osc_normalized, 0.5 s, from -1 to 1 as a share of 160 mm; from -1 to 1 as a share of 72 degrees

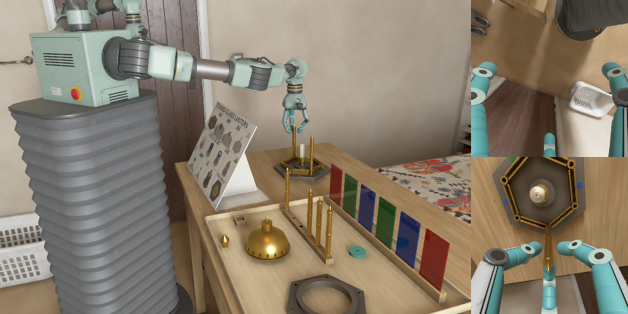R 613 -438 930, 0 1 -100, -15 99 1, 25, tips 0 -21 147, 18 10 146, -17 10 146. L 410 189 1204, 0 0 -100, -98 -22 0, 142, tips 0 82 147, 71 -41 147, -71 -41 147. Base. Camera -714 -1067 1371, 77 53 -35, 56 -83 -4

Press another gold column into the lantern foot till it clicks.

[-0.141, -0.079, 0.323, 0.000, 0.000, 0.000, 0.65, 0.000, 0.000, 0.000, 0.000, 0.000, 0.000, 0.000, 0.000, 0.000, 0.002, 0.003, -0.001, 0.000, 0.000, 0.000, -1.00, 0.000, 0.000, 0.000, 0.000, 0.000, 0.000, 0.000, 0.000, 0.000, 0.000, 0.000, 0.000]
